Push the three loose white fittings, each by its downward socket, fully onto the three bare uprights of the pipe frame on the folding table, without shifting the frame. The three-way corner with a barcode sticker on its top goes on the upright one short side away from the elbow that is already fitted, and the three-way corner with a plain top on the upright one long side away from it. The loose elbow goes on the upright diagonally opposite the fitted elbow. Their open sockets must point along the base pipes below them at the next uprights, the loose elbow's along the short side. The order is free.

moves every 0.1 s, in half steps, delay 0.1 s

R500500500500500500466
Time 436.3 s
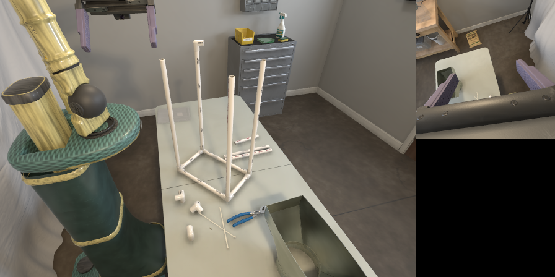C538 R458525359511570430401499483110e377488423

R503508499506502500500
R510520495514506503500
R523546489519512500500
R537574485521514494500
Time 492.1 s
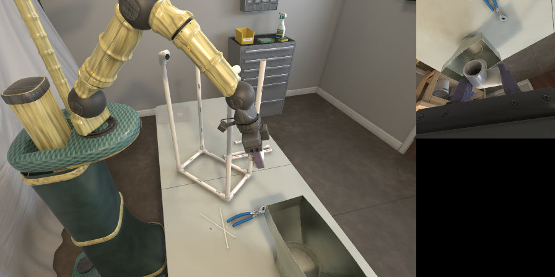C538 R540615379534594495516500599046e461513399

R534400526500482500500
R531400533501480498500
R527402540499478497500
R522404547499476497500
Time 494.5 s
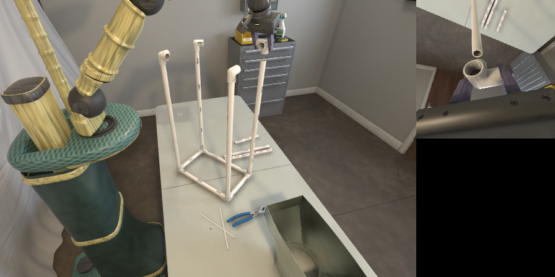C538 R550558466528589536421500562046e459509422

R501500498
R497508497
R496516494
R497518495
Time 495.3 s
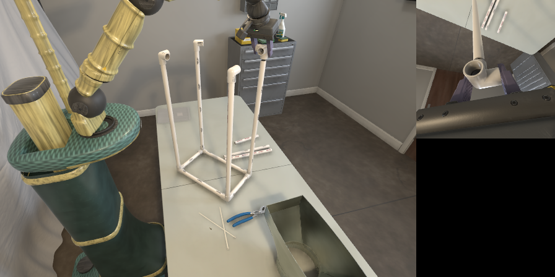C538 R550562465528589536421500562046e459509421

hold
hold
hold
R500502500
R500506500
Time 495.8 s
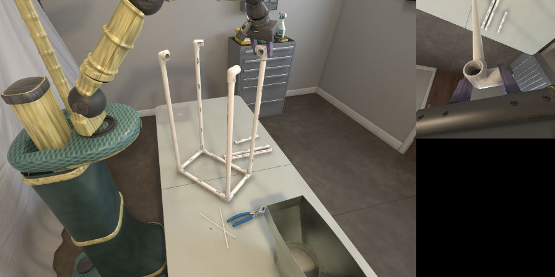C538 R550563465528589536421500562046e459509421

R500510500
R500512500
R498520499
R500528500
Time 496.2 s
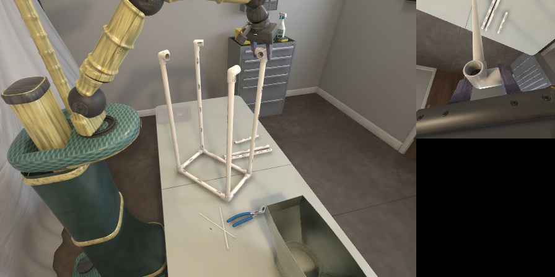C538 R550566465528589536421500562046e459509421

R500534500
R504542501
R506548502
R508552503
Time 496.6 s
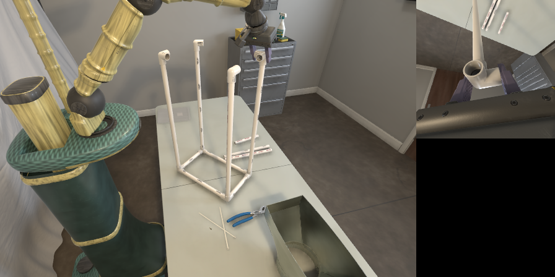C538 R550568465529589536421501562046e459509421

R506554502
R508558503
hold
R508560501
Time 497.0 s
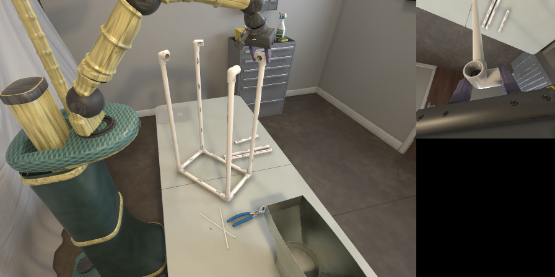C538 R550568465530588537421501562046e459509420

hold
hold
R506538500
R504520499
R503508499
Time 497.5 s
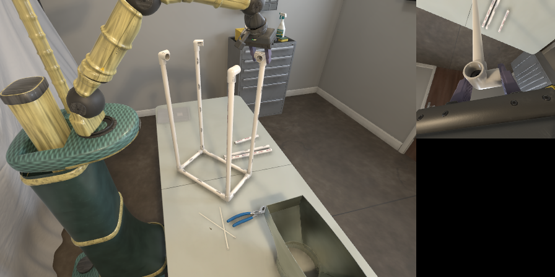C538 R550569465530588537421501562046e459509420

R498502499496500505530
R496500499
R498498499
hold
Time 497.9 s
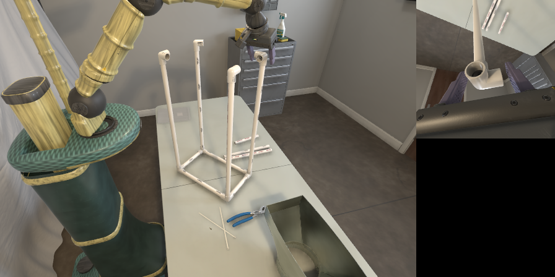C538 R550569464528589536421500562076e459509420

R498496499
R494478494
R487454489
R478434482
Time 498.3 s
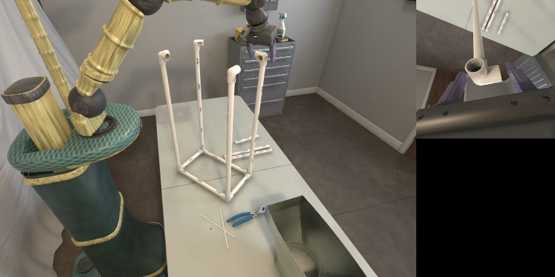C538 R549565464528589535421500562076e459508420

R471424480
R463420477
R458420475
R457430477
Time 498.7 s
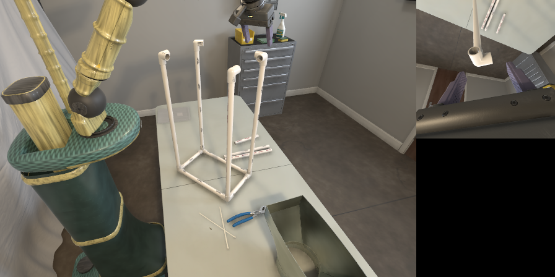C538 R542549459528589535421500562076e452503419

R460442480
R467456485
R474466489
R485482493
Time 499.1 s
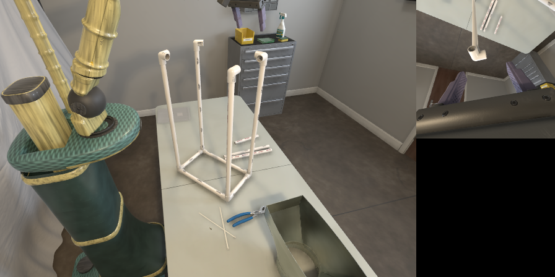C538 R534537455528589535421500562076e443498417

hold
R500500500
hold
hold
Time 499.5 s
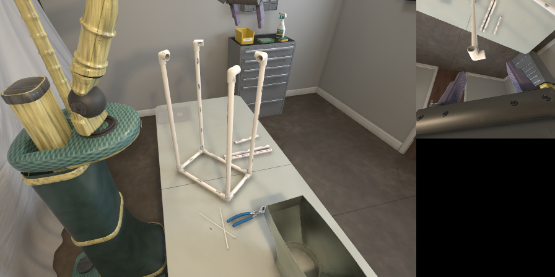C538 R533535455528589535421500562076e442497417

hold
hold
hold
hold
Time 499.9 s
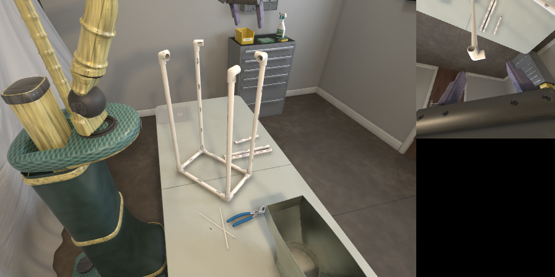C538 R533535455528589535421500562076e442497417

hold
hold
hold
hold
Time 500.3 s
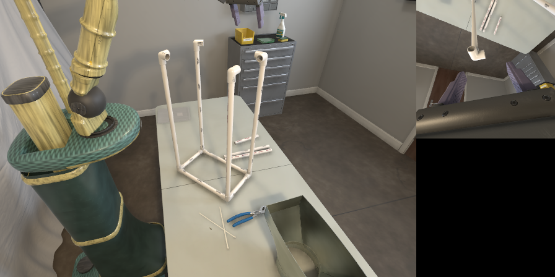C538 R533535455528589535421500562076e442497417

done
